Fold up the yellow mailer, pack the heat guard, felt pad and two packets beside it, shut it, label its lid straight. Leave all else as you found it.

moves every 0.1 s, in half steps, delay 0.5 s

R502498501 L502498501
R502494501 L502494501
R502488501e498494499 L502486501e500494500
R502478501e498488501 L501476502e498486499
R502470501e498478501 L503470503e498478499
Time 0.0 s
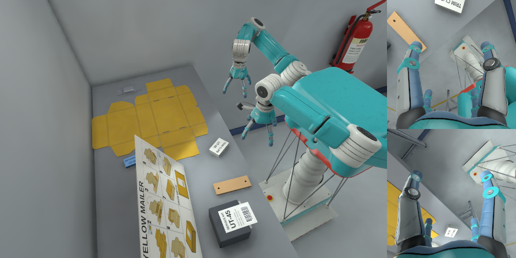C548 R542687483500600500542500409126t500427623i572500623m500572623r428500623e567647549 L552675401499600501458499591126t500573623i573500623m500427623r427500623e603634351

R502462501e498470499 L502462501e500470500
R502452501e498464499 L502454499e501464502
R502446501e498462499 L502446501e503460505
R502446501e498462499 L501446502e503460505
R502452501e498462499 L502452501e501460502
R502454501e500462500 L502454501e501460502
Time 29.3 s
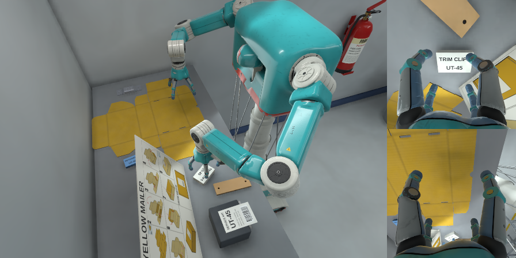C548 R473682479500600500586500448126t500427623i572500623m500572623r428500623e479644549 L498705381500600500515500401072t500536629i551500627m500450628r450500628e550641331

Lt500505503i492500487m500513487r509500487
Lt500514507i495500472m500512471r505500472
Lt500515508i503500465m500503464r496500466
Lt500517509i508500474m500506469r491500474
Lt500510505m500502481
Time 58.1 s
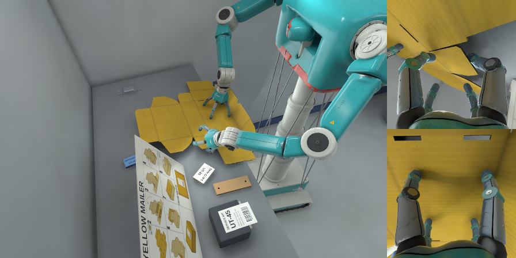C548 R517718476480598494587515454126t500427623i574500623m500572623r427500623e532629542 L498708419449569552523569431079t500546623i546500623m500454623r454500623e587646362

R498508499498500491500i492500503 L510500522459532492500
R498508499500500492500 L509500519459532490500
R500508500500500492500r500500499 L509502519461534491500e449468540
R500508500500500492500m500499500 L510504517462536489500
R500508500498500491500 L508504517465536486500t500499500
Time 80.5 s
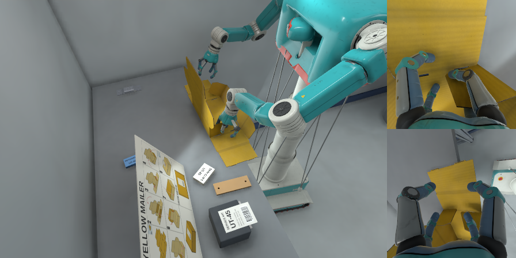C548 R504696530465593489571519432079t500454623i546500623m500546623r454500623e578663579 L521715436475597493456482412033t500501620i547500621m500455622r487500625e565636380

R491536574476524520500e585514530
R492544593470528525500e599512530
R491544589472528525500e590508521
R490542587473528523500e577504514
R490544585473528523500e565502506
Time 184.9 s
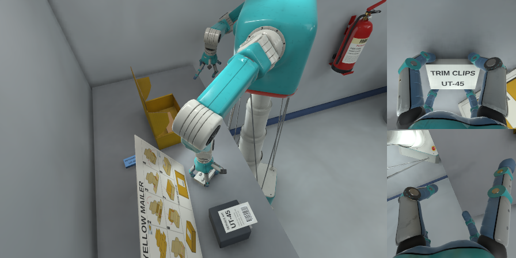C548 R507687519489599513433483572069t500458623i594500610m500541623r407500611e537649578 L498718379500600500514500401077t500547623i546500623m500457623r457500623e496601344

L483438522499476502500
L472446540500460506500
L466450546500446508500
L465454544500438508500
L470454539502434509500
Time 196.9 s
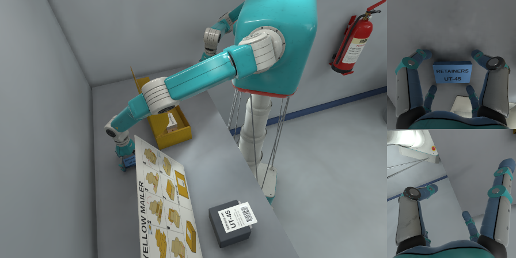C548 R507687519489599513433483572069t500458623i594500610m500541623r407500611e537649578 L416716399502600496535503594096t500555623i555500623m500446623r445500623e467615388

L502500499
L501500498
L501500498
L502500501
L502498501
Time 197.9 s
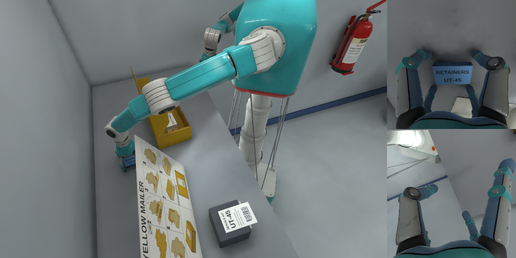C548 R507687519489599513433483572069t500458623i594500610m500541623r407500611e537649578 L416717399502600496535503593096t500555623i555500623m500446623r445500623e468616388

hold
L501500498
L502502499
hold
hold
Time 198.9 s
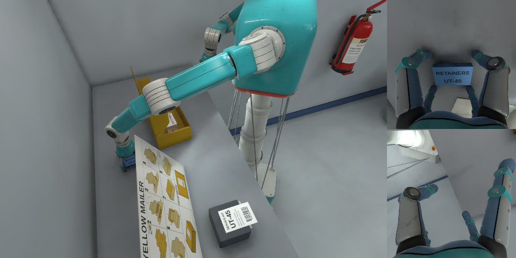C548 R507687519489599513433483572069t500458623i594500610m500541623r407500611e537649578 L416718399501600496535503594096t500555623i555500623m500446623r445500623e468616388

Li488500500m500512500r512500500
Lt500493500i488500500m500512500r512500500
Lt500498500i497500500m500502500r502500500
Lt500492498i489500498m500509497r508500498
Lt500487497i481500496m500518495r516500495
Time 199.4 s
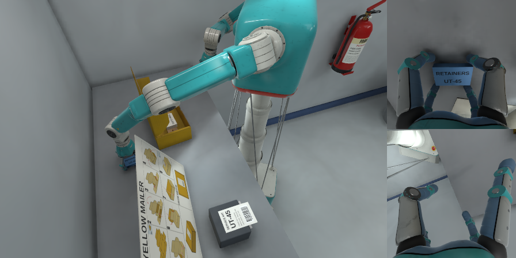C548 R507687519489599513433483572069t500458623i594500610m500541623r407500611e537649578 L415718400501600497535503594074t500543623i546500623m500455623r456500623e468616388

Lt500485497i479500495m500520494r519500494
L504500499t500486497
hold
hold
L504472499
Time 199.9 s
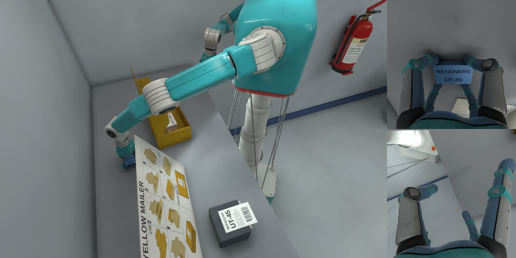C548 R507687519489599513433483572069t500458623i594500610m500541623r407500611e537649578 L415718400501600496535503594063t500540623i539500623m500463623r463500623e468616388

L504444499500502500500
L500428500499504502500
L502424499498506501500
L502406501498510501500e501422475
Re502500501 L502386501497514503500e508406471
L502374501497516503500e515406469
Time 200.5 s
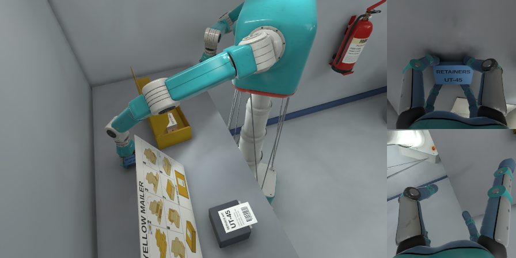C548 R507687519489599513433483572069t500458623i594500610m500541623r407500611e537649578 L416716400502600496535503593061t500539623i538500623m500464623r464500623e467614387

L504374499497516503500e521416469
L502370501497518503500e527420470
L500370500496518505500e530424473
L502372501496516505500i480501495m501519495r517501495e532434476
L504372501497516503500i480501495m501518495r517501495e534442476
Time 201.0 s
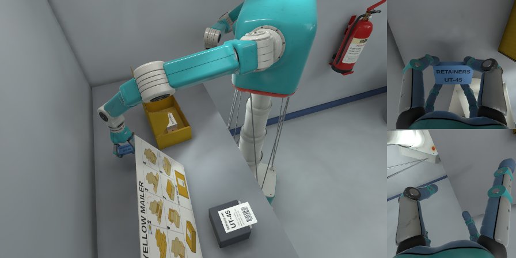C548 R507687519489599513433483572069t500458623i594500610m500541623r407500611e537649578 L415692400499600494543506590061t500539623i538500623m500464623r464500623e468593379

L505374504497520503500i480501495m501518495r517501495e533448480
L509376511497522503500i480501495m501519495r517501495e531450486
L527390529495530503500i480501495m501519495r517501495e530454490
L546412549493538502500i480501495m501518495r517501495
L563442570494546500500i480502494m501518494r517502495
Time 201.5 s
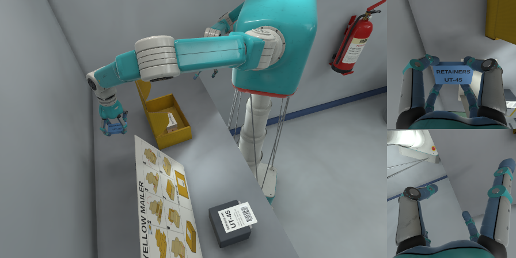C548 R507687519489599513433483572069t500458623i594500610m500541623r407500611e537649578 L415659400493599492556511582061t500539623i538500623m500464623r464500623e475572371

L575468586494550498500i480502494m501518494r517502495
L584486593493552496500i480502495m501518495r517502496
L586494593493552496500i481502495m501518495r517502495e494476529
L585496595493552496500i481502495m502518495r517502495e489474540
L585500595495550496500i481502495m502518495r518502495e484476548
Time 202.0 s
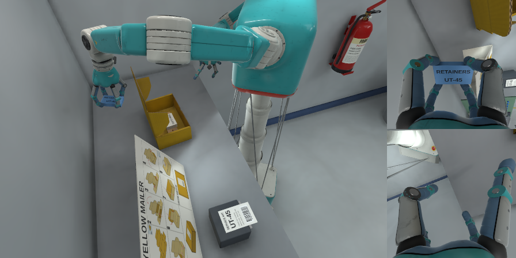C548 R507687519489599513433483572069t500458623i594500610m500541623r407500611e537649578 L421629406487599491574516565061t500539623i538500623m500464623r464500623e484559367

L584508593495550496500i481502495m502518495r517502495e480482555
L577520586495550495500i481502495m502518495r517502495e476490564
L552558565498542493500i481502495m502518495r517502495e467512557
L524596538500530494500i481502495m502518495r517502495e459538549
L503618518500520494500i481502495m502518495r517502495e456556537
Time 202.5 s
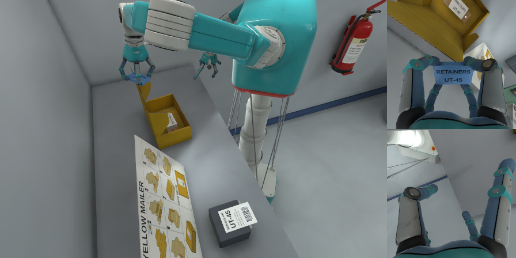C548 R507687519489599513433483572069t500458623i594500610m500541623r407500611e537649578 L442625430485598491596517521061t500539623i538500623m500464623r464500623e483553373

L495622509502516494500i480502495m502518495r517502495e458564532
L492622506502514494500i480502494m502518495r517502495e460570530
L492620506501514496500i481502494m502518495r517502495e465574529
L493624504501514496500i481502494m502518495r517502495e468580531
L493622504504514495500i481503495m502518495r517503495e474582532
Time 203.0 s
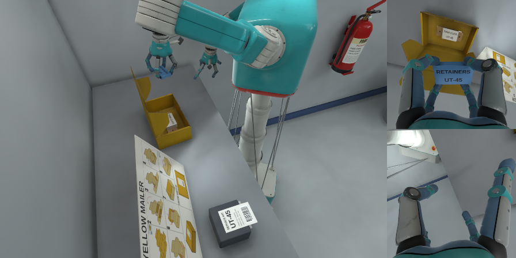C548 R507687519489599513433483572069t500458623i594500610m500541623r407500611e537649578 L458637450486599493597513481061t500539623i538500623m500464623r464500623e476553388

L495618503504510495500i481503495m502518495r517503495
L498614501504506495500i481503495m502518495r517503495
L500596500503504497500i481503495m502518495r517503495
L501578498503502497500i480503495m502518495r517503495
L500554500501500496500i480503494m502518495r517503495
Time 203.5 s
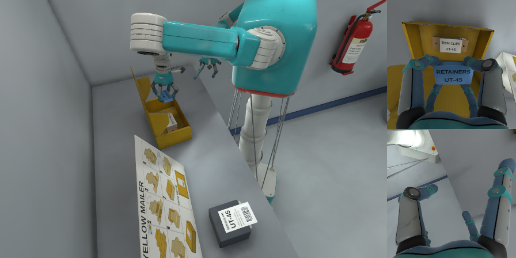C548 R507687519489599513433483572069t500458623i594500610m500541623r407500611e537649578 L456671452490599495594508468061t500539623i538500622m500464623r464500623e465573398

L502536501501500496500i480503494m502518495r517503495
L502516501i480503494m502518495r517503495
Li480503494m502518495r517503495
Li480503494m502518495r517503495
Li480503494m502518495r517503495
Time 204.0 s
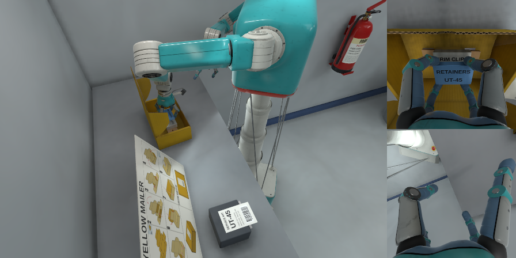C548 R507687519489599513433483572069t500458623i594500610m500541623r407500611e537649578 L455700452495600498593504463061t500539623i538500623m500464623r464500623e462594403

Lt500490498i485502497m502513497r513502497
L500498500t500496499i495501499m501505499r505501499
Lt500501500i501500500m500499500r499500500
Lt500502500i502500500m500498500r498500500
L502494499t500503500i502500500m500497500r497500500
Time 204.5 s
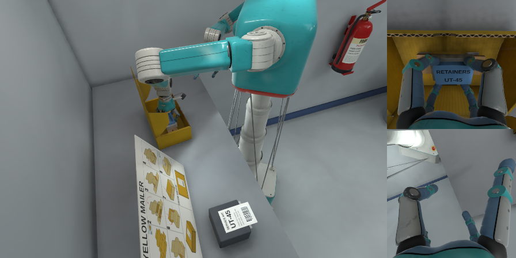C548 R507687519489599513433483572069t500458623i594500610m500541623r407500611e537649578 L455705452497600498593502463061t500539623i538500622m500464623r464500623e462599404

Lt500504500i503500500m500496500r496500500
Lt500511500i511500500m500487500r486500500
Lt500509500i511500500r488500500
Lt500505500i507500500m500492500
Lr497500500
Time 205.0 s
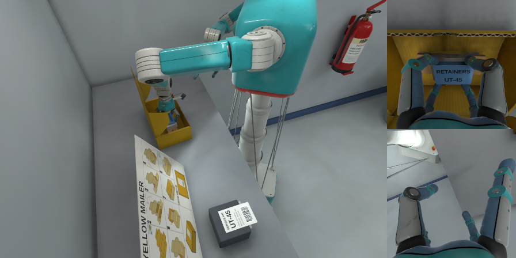C548 R507687519489599513433483572069t500458623i594500610m500541623r407500611e537649578 L455705453497600498593502463066t500541623i540500623m500462623r462500623e462599404

Rr498500498
Rt500496502i499500501m500504501r501500501
Rt500485503i492500506m500515502r508500505
Rt500478502i483500511m500525501r515500509
Rt500476499i481500511m500526499r517500510
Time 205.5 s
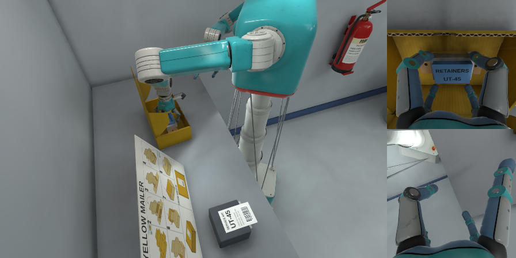C548 R507687519489599513433483572069t500458623i594500610m500541623r407500611e537649578 L455705452497600498593502463088t500551623i551500623m500450623r450500623e462599404

Rt500483497i486500507r512500506
Rm500508498
hold
hold
R502506499t500504500i495500500m500497499r505500500 L501482498502500499500t500503500i504500500m500496500r497500500e499484496
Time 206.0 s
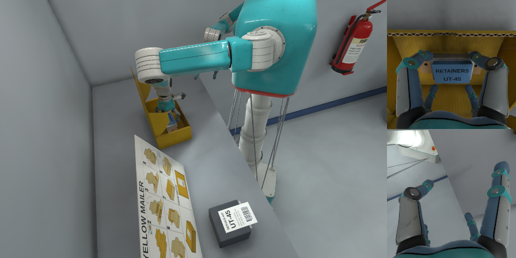C548 R507687519489599513433483572097t500444626i587500616m500555626r415500617e537649578 L455705452497600498593502463089t500551623i551500623m500449623r449500623e462599404

R502516499t500513500i487500500m500489499r513500500e498494506 L501468498503500497500t500512500i512500500m500488500r488500500
R502522501t500512500i488500500m500489500r512500500e497486510 L505462497502500494500t500514500i514500500m500485500r486500500
R500520500t500510500i489500500m500489500r511500500e498486508 L507462498m500489500r489500500
R502522501t500506500i488500500m500488500r511500500e501500504 L511464497
R500518500t500505500i488500500m500489500r512500500 L509464498i502500500
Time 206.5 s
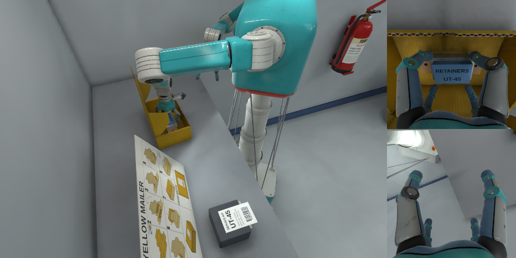C548 R507687519489599513433483572126t500427623i573500623m500572623r427500623e537649578 L455705452497600498593502463089t500551623i551500623m500449623r449500623e462599404

R502512501t500505500i490500500m500490500r510500500 L507478498
Rt500505500i495500500m500495500r504500500
Rt500507500i497500500m500496500r503500500
Rt500501500i493500499m500493499r508500499
Rt500514499i474500495m500474495r527500495
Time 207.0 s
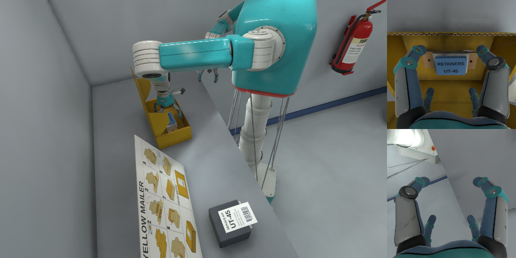C548 R507693519489598513433483572100t500443623i556500623m500556623r444500623e537648579 L456696452500600500593500462118t500565623i565500623m500434623r434500623e462591401

Rt500503500i501500500m500501500r499500500
hold
L502498501
R501496498 B500500502
Rm500502500 L501496502 B500500504
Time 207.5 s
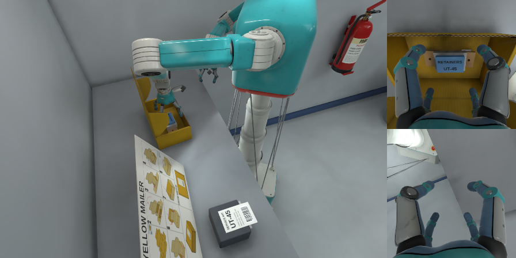C548 R507695519489599513433483572082t500451623i545500623m500546623r454500623e537649580 L457694452500600500593500462119t500566623i566500623m500434623r434500623e462589400

R499498496500498500500 L501496502 B500500507
R500498494 L501496502 B500500508
R500498494500498500500 L503498505500502500500 B500500510
L502498509 B500501511
R499498496 L499498510500504500500 B500501512
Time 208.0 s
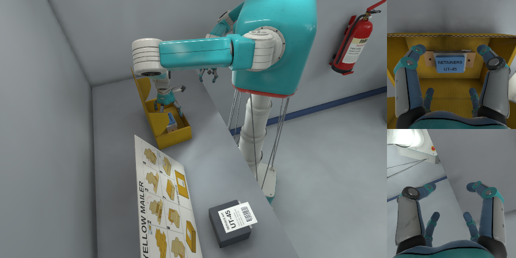C548 R507694519489599513433483572078t500454623i545500623m500546623r454500623e537649579 L457694452500600500593500463119t500566623i566500623m500434623r434500623e462589400

R499498496500498500500 L499496512 B500502513
R500496494 L499496512500504500500 B500502514
R502496494 L498498514500506500500 B501503515
R501498496 L497498518500506500500 B501503516
R499498496 L496498520502506501500 B500504517
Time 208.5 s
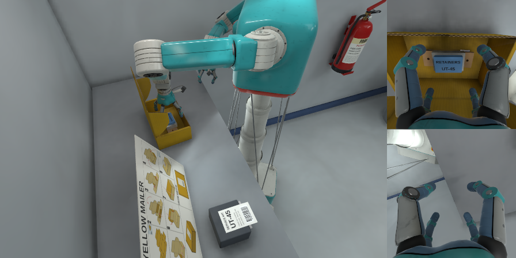C548 R505695516489599513430483569079t500454623i546500623m500546623r454500623e534649578 L457694451500600500593500464119t500566623i566500623m500434623r434500623e464590399

R500498494500498500500 L498496522502506501500 B500505518
R502496492 L498496522499506502500 B500505520
R500498494 L497498524499506502500 B500506520
R499498496 L494498527500508500500 B499507521
R499498496 L494498527500508500500 B499508520
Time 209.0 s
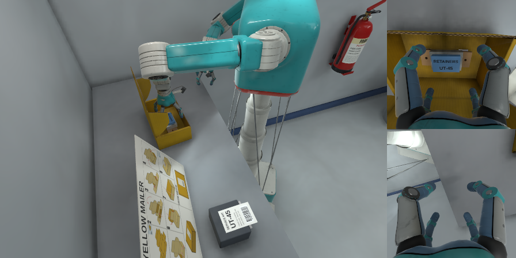C548 R502694513488599512426483565079t500454623i546500623m500546623r454500623e527649576 L457694449500600500594500465119t500566623i566500623m500434623r434500623e468591397

R501496496 L496496530500508500500 B498509522
R502496494 L496496530500510500500 B498510521
R502498494499498502500 L496496530500510500500 B498511524
R500498492 L496498528500508500500 B498512523
R500498494 L494498529500508500500 B497513524
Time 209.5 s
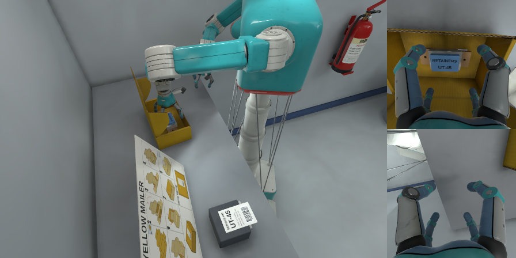C548 R499695507487599511421483559079t500454623i546500623m500546623r454500623e519649572 L457694449500600500594500466119t500566623i566500623m500434623r434500623e472592396

R502496494 L493498531500510500500 B497514524
R504496495 L497496532499510502500 B497514526
R502498494 L497496532501508502500 B497516525
R499498496 L493498533502510501500e496506528 B497517525
R502498494 L493498533500510500500e497502532 B497518524
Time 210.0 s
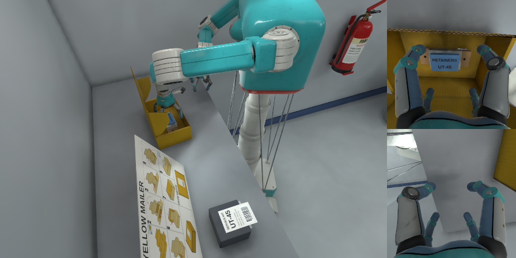C548 R495695500485598509416483551079t500454623i546500623m500546623r454500623e510649567 L457694448500600500594500466119t500566623i566500623m500434623r434500623e478595395

Re499498496 L494498536500510500500 B497519523
R503498497 L494496536500510500500 B497520524
R505498497 L497500532500510500500 B496521523
R502494494500500500500 L493494533499510502500 B496522522
R503498497 L498496530499510502500 B496523525
